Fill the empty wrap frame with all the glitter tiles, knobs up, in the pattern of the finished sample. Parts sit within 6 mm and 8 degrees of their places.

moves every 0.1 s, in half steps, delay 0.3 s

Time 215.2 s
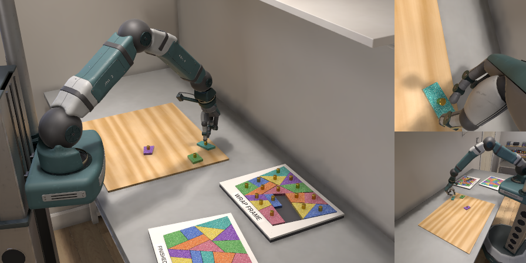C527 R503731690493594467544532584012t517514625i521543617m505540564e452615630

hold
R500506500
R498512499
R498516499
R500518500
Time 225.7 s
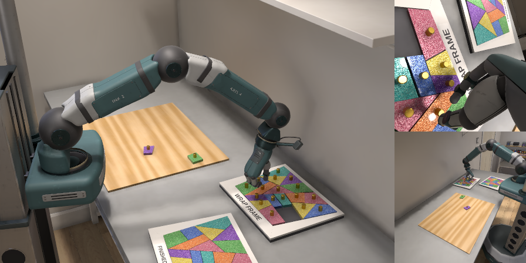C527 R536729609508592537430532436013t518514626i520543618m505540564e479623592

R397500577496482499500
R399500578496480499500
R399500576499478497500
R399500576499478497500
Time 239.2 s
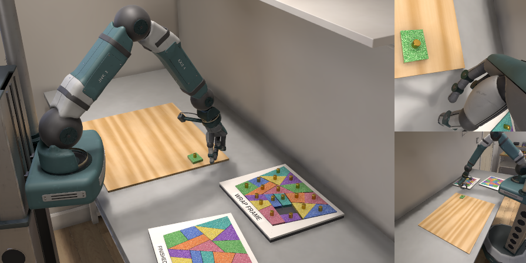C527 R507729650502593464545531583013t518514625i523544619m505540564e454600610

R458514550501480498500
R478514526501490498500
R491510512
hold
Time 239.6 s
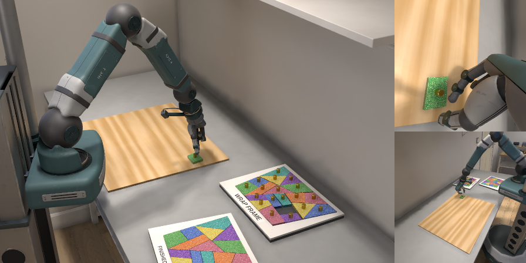C527 R493730667514592464523532592013t519514625i523544619m505540564e447601620

hold
hold
R497506501
R496512500
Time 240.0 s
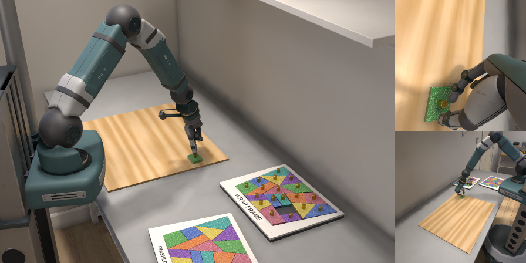C527 R492732670516592465521532592013t518514625i523544619m505540564e446602622

R497516501500498500500
R498516499
R500514500500500500500
R500512500
hold
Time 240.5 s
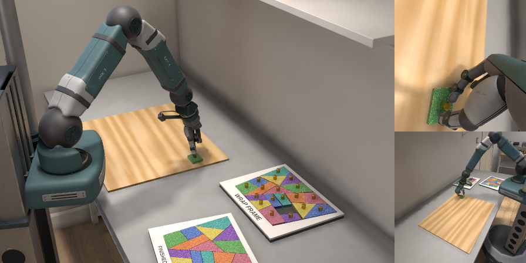C527 R491734670516592465521532593013t518514625i523544619m505540564e446603623

hold
hold
Rt500507500i499498499
hold
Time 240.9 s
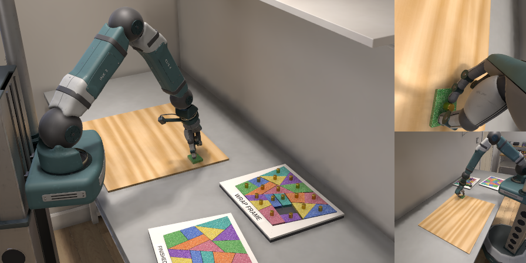C527 R491736670516592465521532593013t518514625i523544619m505540564e447605624

Rt500507500i499499499
Rt501507499
Rt501508499
Rt502507500
Ri499498499
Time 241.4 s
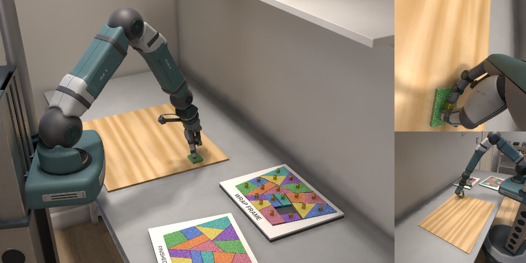C527 R491736670516592465521532593007t518519625i522543618m505540564e447605624

Ri499497498
Rt502505499i498496497
hold
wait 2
R504500501500514504500
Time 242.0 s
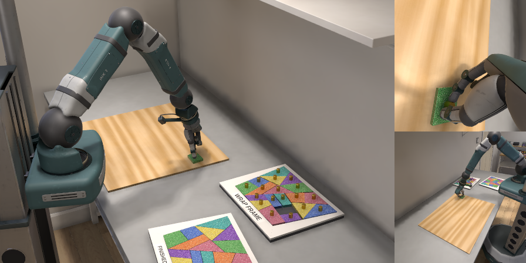C527 R491736670516592465521532593005t520522626i522544618m505540564e447605624

R511500504504532512500
R523500506509562522500
R534500506513590528500
R540500502519606528500
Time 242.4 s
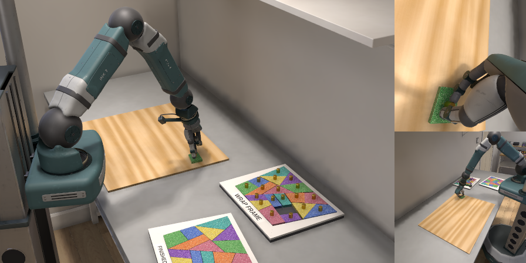C527 R491736670513593465523532592005t521522625i521543617m505540564e447605624

R539502493525612524500
R536502484532612518500
R531502480534604513500
R522500481530578507500
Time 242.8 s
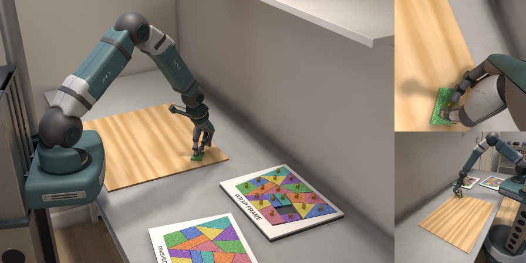C527 R496736672478595476566532568005t521522625i521543617m505540564e452608623

R514502486520548503500
R505502491511522500500
R501498496
R504486495498498499500
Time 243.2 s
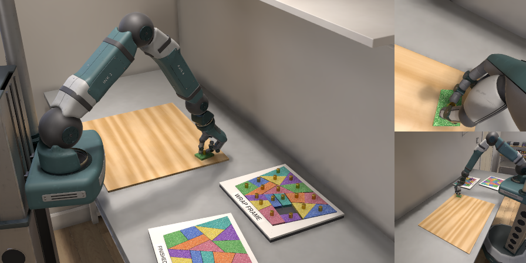C527 R502737670466592519594532516005t521522625i521543617m505540564e455607619

R507470492496492500500
R518450481488482498500
R529440468480468497500
R539452457473452498500
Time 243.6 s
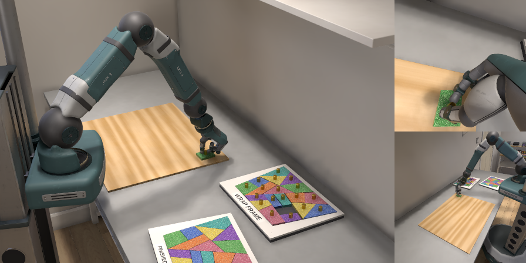C527 R503736669468591526595531509004t521522625i521543617m505540564e455606618

R545470446470442500500
R547488443470438501500
R547498443471436504500
R548502441475434505500
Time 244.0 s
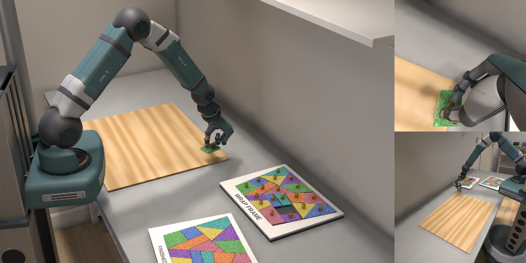C527 R508725662466594507591532525005t521522625i521543617m505540564e454602613

R546504440476432506500
R544504439479430509500
R540504438481432510500
R539504436485432512500
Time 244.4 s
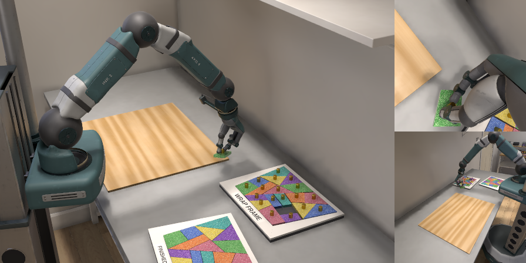C527 R518724649469591472572542556005t521522625i521543617m505540564e460605610

R539504436486430514500
R540502434490430515500
R538502433492432516500
R536500432496432518500
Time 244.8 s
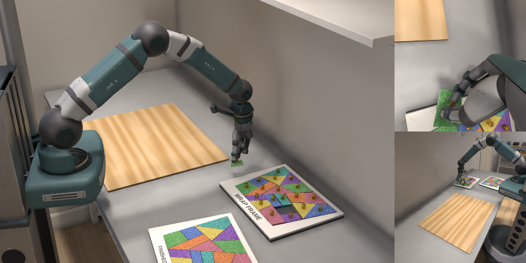C527 R527725635483583447535555576005t521522625i521543617m505540564e466611607

R537500430497432518500
R537500428501434520500
R536500426502436522500
R536498426507436522500
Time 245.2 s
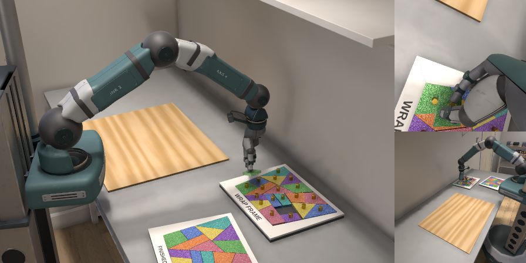C527 R536725621503579439488561578005t521522625i521543617m505540564e472618603

R538496427511436521500
R538498427513438522500
R537504428516442521500
R534522436516450519500
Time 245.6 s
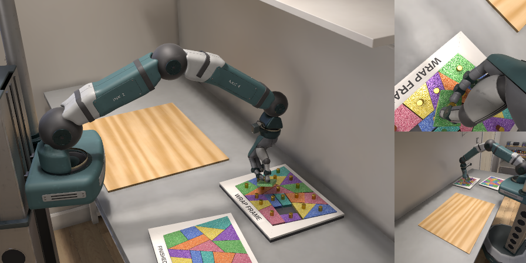C527 R544725605518582446445554563005t521522625i521543617m505540564e478624596

R529538451513460516500
R517538470509474510500
R509528486505486504500
hold
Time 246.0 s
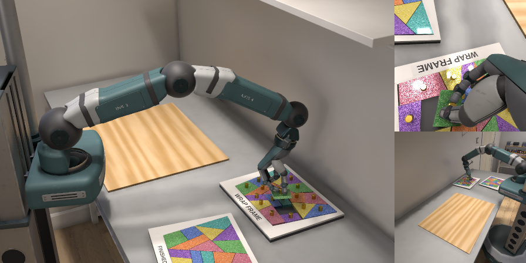C527 R552726590524590465416538539005t521522625i521543617m505540564e484635588

R501504503
hold
hold
hold
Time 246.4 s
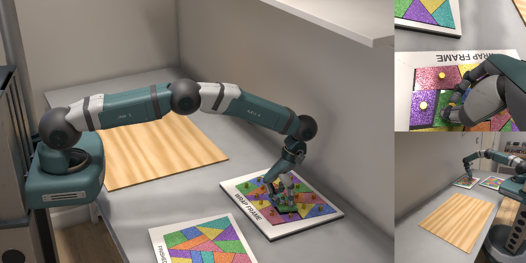C527 R555733586524593472410532530005t521522625i521543617m505540564e487644585

hold
R499496497503496499500
R496494494505490498500
R494496493505488498500
R496498494504490500500
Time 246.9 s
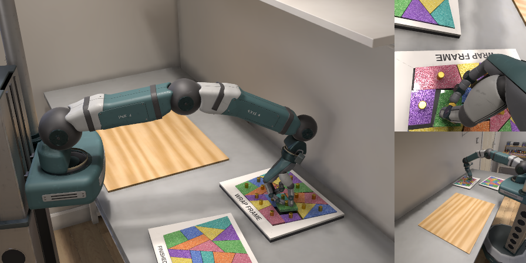C527 R555733586524593472410532530005t521522625i521543617m505540564e487644586

R500500496503494499500
R499500497
hold
hold
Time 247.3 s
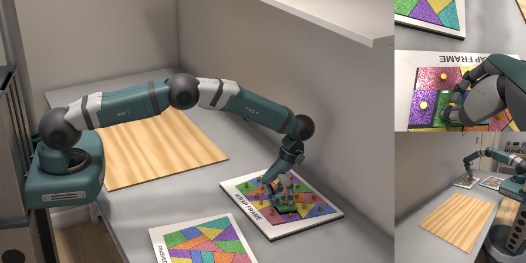C527 R554732585527594477409532524005t521522625i521543617m505540564e486640585

R502502501i500498499
R502504501
R499506502
R499508502
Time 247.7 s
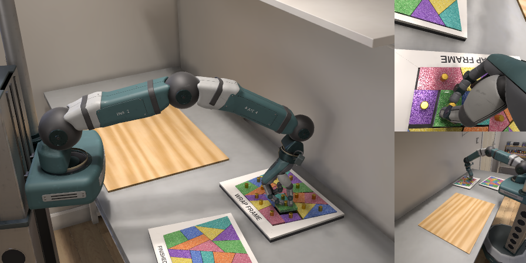C527 R554732585528593478408533524005t521522625i521543617m505540564e486639585

R500510500
R500512500t499502500
R500512500
hold
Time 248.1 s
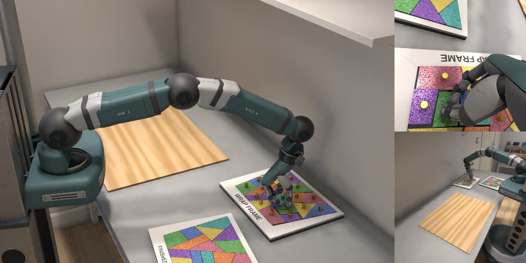C527 R554733585528593478408533524000t521526625i521541616m505540564e486640585

Rt498502499
Ri499499499
R500500500
R501502498500502500500t499502500
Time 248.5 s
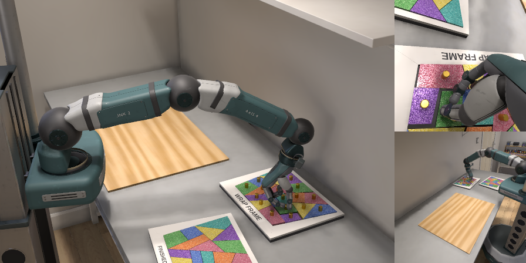C527 R555735585528593478409533524000t522525625i521541616m505540564e486641585

R500502496499504502500t500502500
R500504496499504502500i500499499
Ri500499499
R497502501
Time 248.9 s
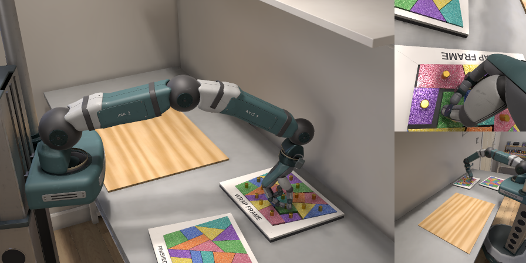C527 R555735585528593477409533524000t520526624i520541616m505540564e486642585

hold
hold
hold
Rt501495500i500502501
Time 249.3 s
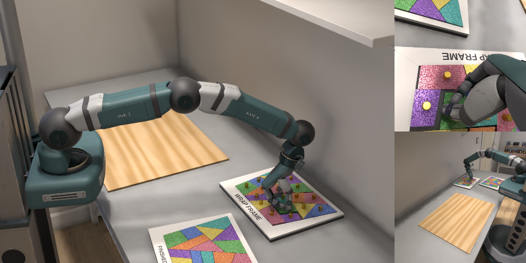C527 R554736585526594476409532525000t521527624i520540615m505540564e487643585

hold
hold
Rt499496501
Rt498496500
Rt498496500
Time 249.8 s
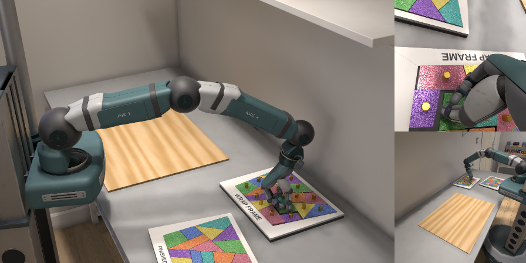C527 R554736585527593476409532525002t521524624i520541615m505540564e487642585

Rt498496500
Rt499496500
Rt499497500
hold
